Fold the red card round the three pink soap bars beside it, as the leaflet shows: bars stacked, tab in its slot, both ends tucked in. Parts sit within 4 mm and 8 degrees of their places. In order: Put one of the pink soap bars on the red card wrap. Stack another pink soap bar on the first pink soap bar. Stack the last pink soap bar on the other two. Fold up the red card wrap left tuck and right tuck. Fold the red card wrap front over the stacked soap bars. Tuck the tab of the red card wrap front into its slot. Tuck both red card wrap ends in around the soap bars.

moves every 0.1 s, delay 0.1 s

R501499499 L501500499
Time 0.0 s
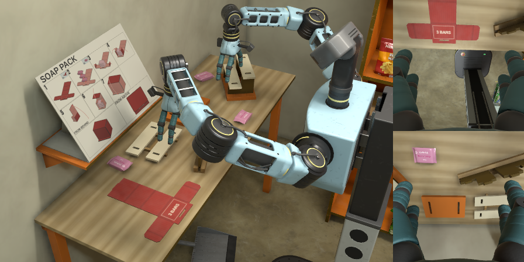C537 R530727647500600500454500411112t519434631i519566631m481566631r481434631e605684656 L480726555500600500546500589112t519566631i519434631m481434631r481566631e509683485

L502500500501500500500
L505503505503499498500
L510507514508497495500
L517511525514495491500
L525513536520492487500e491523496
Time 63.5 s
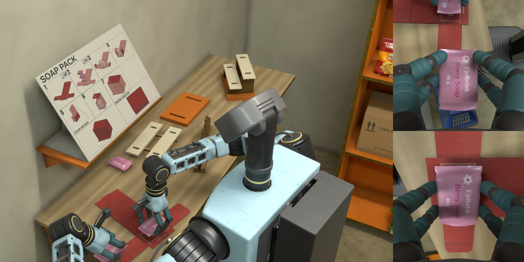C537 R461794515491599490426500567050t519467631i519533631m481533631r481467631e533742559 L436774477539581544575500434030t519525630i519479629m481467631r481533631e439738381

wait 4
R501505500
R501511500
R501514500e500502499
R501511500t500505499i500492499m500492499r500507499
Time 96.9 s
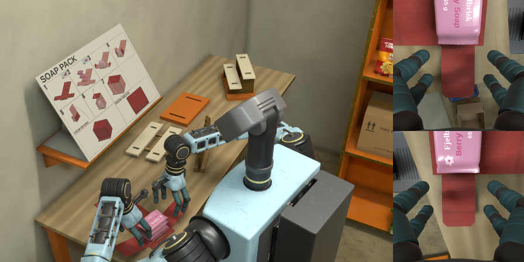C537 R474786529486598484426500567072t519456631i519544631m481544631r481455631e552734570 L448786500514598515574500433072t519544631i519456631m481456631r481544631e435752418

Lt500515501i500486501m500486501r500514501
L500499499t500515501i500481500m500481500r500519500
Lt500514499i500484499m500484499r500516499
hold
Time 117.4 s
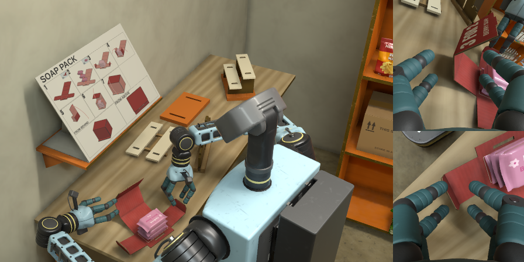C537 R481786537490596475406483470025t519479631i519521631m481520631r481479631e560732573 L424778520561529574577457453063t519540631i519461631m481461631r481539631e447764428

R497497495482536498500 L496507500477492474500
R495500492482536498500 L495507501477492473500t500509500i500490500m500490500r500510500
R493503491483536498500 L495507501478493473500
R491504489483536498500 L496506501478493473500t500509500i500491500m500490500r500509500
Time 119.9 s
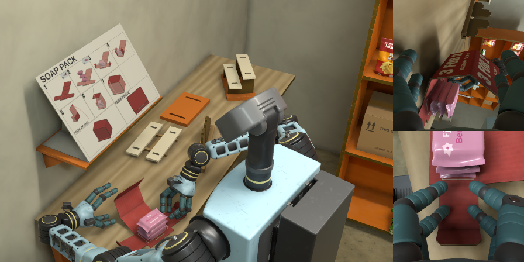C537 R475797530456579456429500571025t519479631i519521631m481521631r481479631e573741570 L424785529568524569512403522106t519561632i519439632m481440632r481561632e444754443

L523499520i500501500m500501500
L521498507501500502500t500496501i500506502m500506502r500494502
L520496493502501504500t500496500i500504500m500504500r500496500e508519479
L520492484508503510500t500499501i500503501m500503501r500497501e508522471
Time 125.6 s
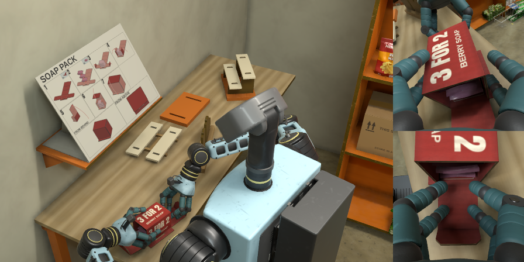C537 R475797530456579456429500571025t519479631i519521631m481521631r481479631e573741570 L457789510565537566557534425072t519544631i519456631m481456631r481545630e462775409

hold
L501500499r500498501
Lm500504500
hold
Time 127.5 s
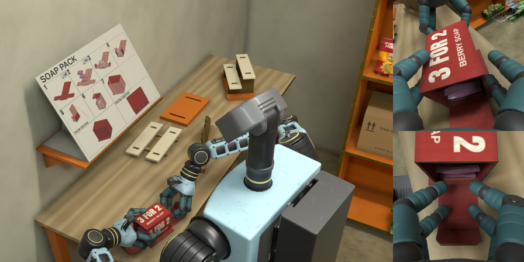C537 R475797530456579456429500571025t519479631i519521631m481521631r481479631e573741570 L457789510565538566557533425072t519545631i519456631m481455631r481544631e462775409

L500496500499500499500t500506500i500493500m500493500r500508500
L500496499m500492500
Rm500503500 L500497499
hold
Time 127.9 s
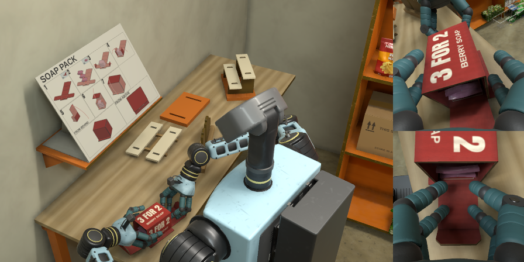C537 R475797530456579456429500571025t519479631i519521631m481521631r481479631e573741570 L457789510566538565557531424089t519553631i519448631m481449631r481552631e462774410

hold
L501499500
hold
Rm500501501
hold
L500498499499499499500
L496491497492495493500
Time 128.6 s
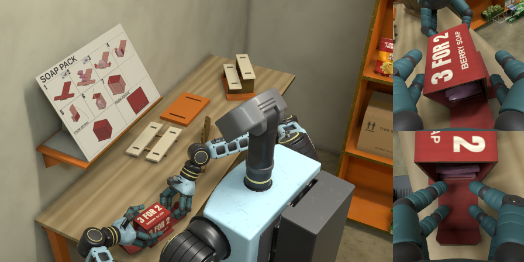C537 R475797530457579456429500571025t519479631i519521631m481522631r481479631e573741570 L457788510566538565557531424091t519554631i519446631m481447631r481553631e462774410

Rm500501500 L491483494483491488500
L481480486478489487500t500496501i500505501m500505501r500495501
R501502499m500500501 L472482477478490491500t500496500i500504500m500504500r500496500
R502495500m500500501r500496501 L468490471482493498500t500496500
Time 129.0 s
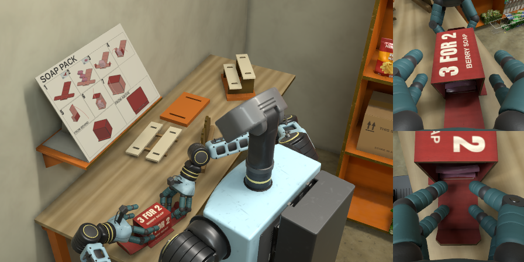C537 R475797530456579456429500571025t519479631i519521631m481522631r481479631e573741570 L453783507564543564568509427087t519552632i519448632m481448632r481552632e459773408

R503488501 L470498470487497505500t500492499i500508499m500508499r500492499
R504480503m500499500r500498500 L475503474490499508500t500498500i500503500m500503500r500497500
R507475505499500502500m500499499r500502499 L480505478492500508500t500496500i500507500m500507500r500493500
R511472510497500504500r500503499 L484505482493500507500t500495500i500508500
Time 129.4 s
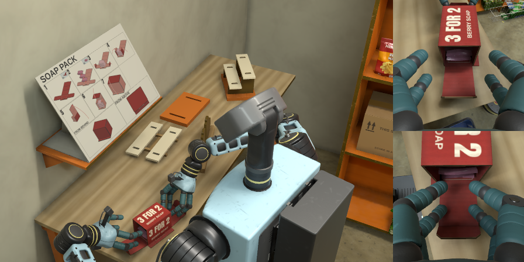C537 R476792531456579456429500571025t519479631i519521631m481522632r481476632e574739570 L442782497558556559571500430076t519546631i519454631m481454631r481546631e453768403

R515473515495500505500 L486506485494500506500t500490500i500511500m500510500r500489500
R520483520495500505500r500502500 L489506487495500505500t500488500i500511500m500511500r500489500
R524496523496500503500 L490506488495500505500t500498500i500503500m500503500r500497500
R524506523497500502500 L491506489495500505500t500494499i500509499m500509499r500491499
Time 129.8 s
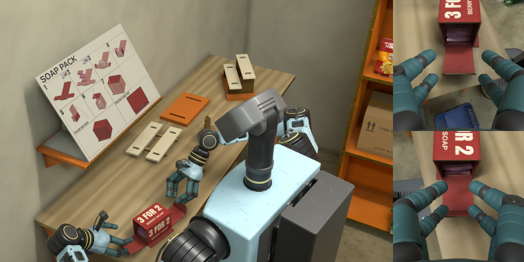C537 R480784535452574453429500571025t519479631i519521631m481521631r481478631e582734571 L437784492555563555571500430057t519537631i519464632m481463632r481537632e450765400

R521510521 L491506490495500505500t500490500i500510500m500510500r500490500
R516510515 L491506490495500504500t500488500i500512500m500512500r500488500
R512508511 L492506491496500504500t500498500i500502500m500502500r500498500
R507504506 L495504493497500503500t500496499i500508498m500508498r500492498
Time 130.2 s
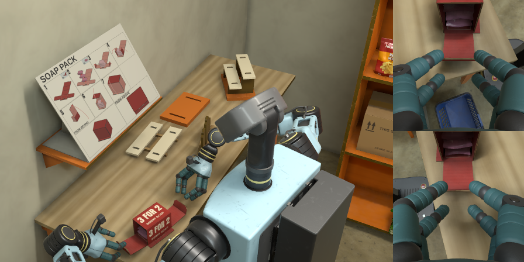C537 R488787543451572451429500571025t519479631i519521631m481521631r481479631e590732569 L433787488551569551571500430037t519527631i519474631m481473631r481527631e449763399

Lt500495500i500504500m500505500r500495500
L500500498t500497500i500505499m500505499r500495499
Lt500495499i500508498m500508498r500492498
Lt500499500i500502500m500502500r500498500
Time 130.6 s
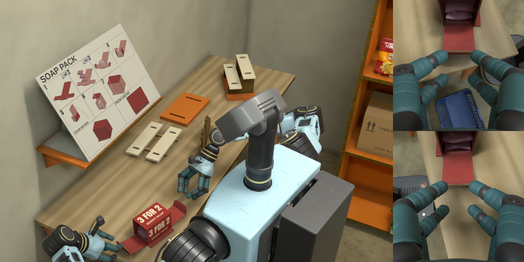C537 R489788545451572451429500571025t519479631i519521631m481521631r481479631e591731569 L432788487549572549571500430027t519522631i519479631m481479631r481521631e448763398

Lt500496499i500505499m500505499r500495499
Lt500501500i500496501m500497501r500503501
Lt500501501i500496501m500497501
Lr500504501
R500500499
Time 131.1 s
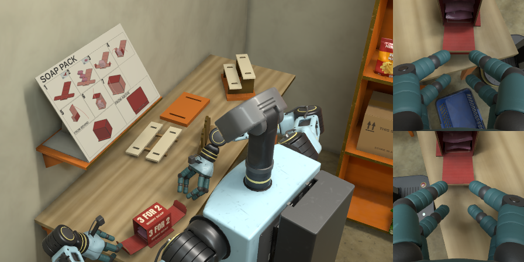C537 R489788545451572451429500571025t519479631i519521631m481521631r481479631e591731569 L432788487549572549571500430023t519521630i519481630m481481630r481519630e448762398

hold
R501500499
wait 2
R501504499509499491500 L500504498491500510500
R502510499518499482500 L499509497481500519500
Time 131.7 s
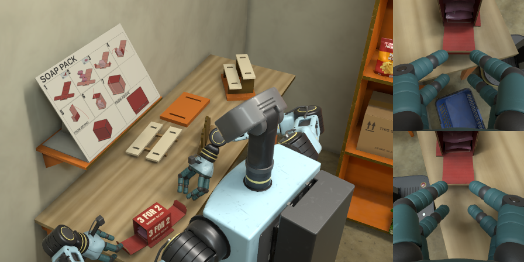C537 R489788545451572451429500571025t519479631i519521631m481521631r481479631e591731569 L432788487549572549571500430026t519521631i519479631m481480631r481521631e448763398

R501513500526500475500 L498513497474500525500
R500515501528501474500e453506508 L498515497473500527500
R499518500529501473500 L501519499473500527500
R497520498526500476500 L503521502475500525500
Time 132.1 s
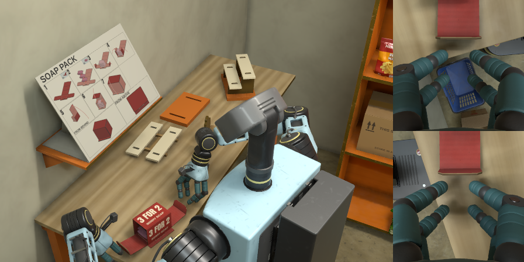C537 R490794545477594475429501570025t519479631i519521631m481521631r481479631e580733572 L431794485523595523571500429026t519521631i519479631m481480631r481521631e444759401

R494514494514500488500 L506514506488500512500
R492505491499500502500 L509505508502500498500
R494498491485500515500 L509498506516500485500
R497496494477500522500 L507496504523500478500
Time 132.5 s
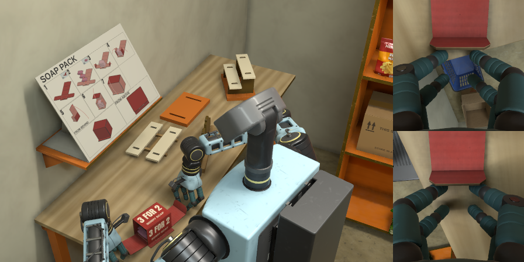C537 R488799543488598487429500570025t519479631i519521631m481521631r481479631e567736572 L432799487512599512571500429026t519521631i519479631m481480631r481521631e442760408

R498496496473500526500 L504495502527500474500
R498496497472500528500 L503496502529500473500
R497497497472500529500 L503497503529499472500
R495497496472501529500 L504498505529499473500
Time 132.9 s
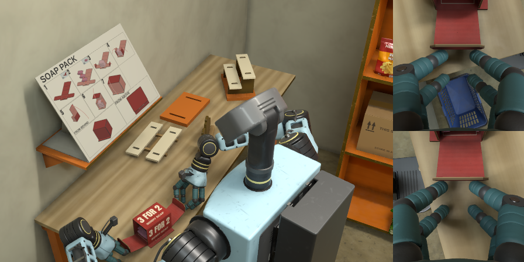C537 R487797541460581458428501570025t519479631i519521631m481521631r481479631e582736570 L435797489541581541570500429026t519521631i519479631m481480631r481521631e447762400

R493495494474501527500 L507495507526500475500
R490493492477501524500 L510493510524500478500
R489490490481501520500 L512490511520500481500
R489488489484501516500 L512489511516500485500
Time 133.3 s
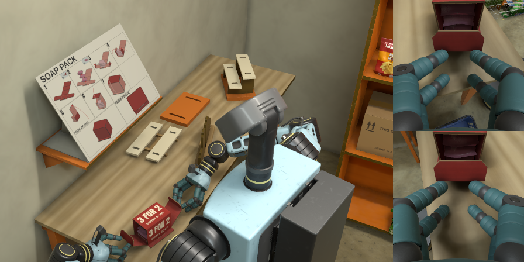C537 R483794538439549438428500570025t519479631i519521631m481521631r481479631e589741567 L438794492562549562571500429026t518521631i519479631m481480631r481521631e453767400

R492491492490501510500 L509491508509500490500
R496495496495501505500
L502498501501500499500
hold
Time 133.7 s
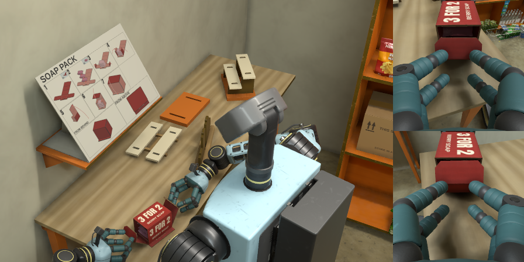C537 R481792536434535433429500570025t519479631i519521631m481521631r481479631e588746564 L440791495566534566571500429026t518521631i519479631m481480631r481521631e456770403

Rt500499501 L501500499
R501499499 L501499499
R500495499 L503495501
R499490498 L505491503
R497489497 L507490505
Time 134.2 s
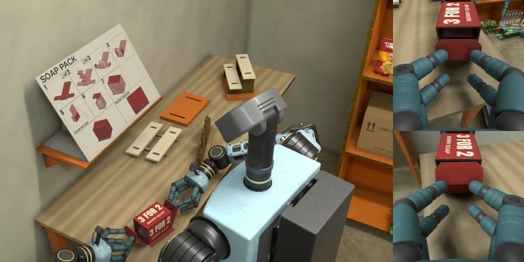C537 R480791535434534433429500571026t519479632i519521631m481521631r481479631e589746564 L441790495566534566571500429026t518521631i519479631m481480631r481521631e456770403

R496491495 L508491507500499500500
R494496492e493500502 L509496508
R492501491t500500499e491503501 L510500509
R491503490e490504501 L510503509
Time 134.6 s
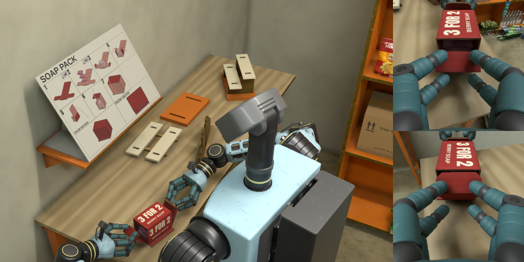C537 R479788534434534433429500571026t519479632i519521631m481521631r481479631e588745565 L443788498566535567571500430026t518521631i519479631m481480631r481521631e457770403

R491503490501499500500 L510503509
R491500490501500499500 L509500509499500501500t500500499
R492498490501500499500 L509497509
R495497493i500501500 L507497506
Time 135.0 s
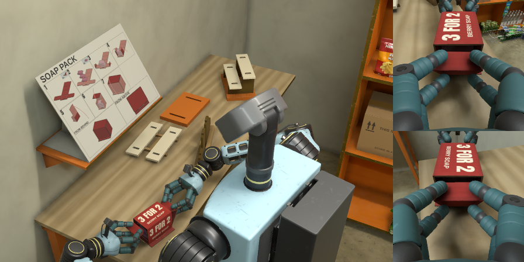C537 R475789530434535433429500570026t519479631i519521631m481521631r481479631e585746565 L447789501566535567571500430026t519521631i519479631m481480631r481521631e458771404

Lm500499500
Lt500500501m500499501
hold
Rt500500501 Lm500498501r500501501
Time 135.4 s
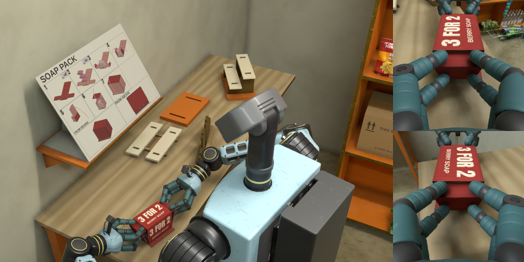C537 R474788529434535433429500570026t519479631i519521631m481521631r481479631e584746565 L448788503565536567571500430026t519521631i519479631m481479631r481521631e458772405

R500499499501500499500 L501499500499500501500
R501494500505500494500 L500494500495500506500
R502488501510500490500 L499488499490500510500
R502484501511500490500 L500484499489500511500
R500483499509500492500 L501483499491500508500r500499500
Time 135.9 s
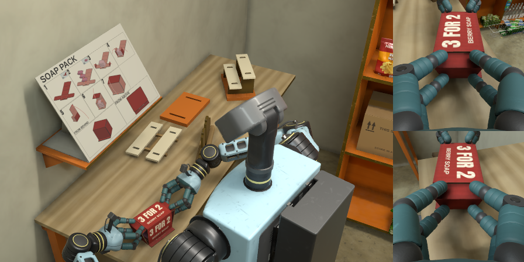C537 R474787530437543435429500570027t519479632i519521631m481521631r481479631e583743567 L448787503563543564571500430026t519521631i519479631m481478632r481522632e456770404

R497486496504500496500 L504486502496500504500m500500499
R494489493500500500500 L507489506501500500500r500499499
R492494490497500503500 L510494509503501497500m500501500
R491496489496500504500 L510496510504501496500m500501500
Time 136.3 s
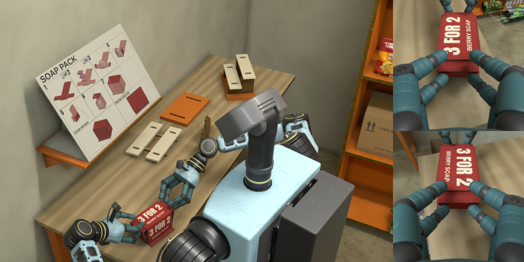C537 R474782529440551439429500570027t519479632i519521631m481521631r481479631e582739569 L448782503560552561571500430026t519521631i519479631m481478631r481521631e453768404

R494498492 L508498507503500497500
hold
hold
hold
